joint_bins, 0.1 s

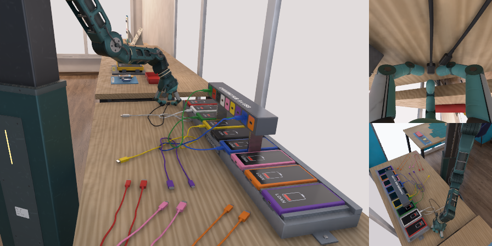R joints 20 25 57 -31 -67 -73, 558 -195 6, 40 7 -91, 31 93 21, 28, tips 0 -23 137, 19 11 136, -19 11 136. Torso joints 780. Base. Camera -693 -624 412, 90 25 -36, 28 -96 4

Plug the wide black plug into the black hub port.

129 126 131 128 127 127 47 128 128 128 128 128 128 128 128 128 128 128 128 128
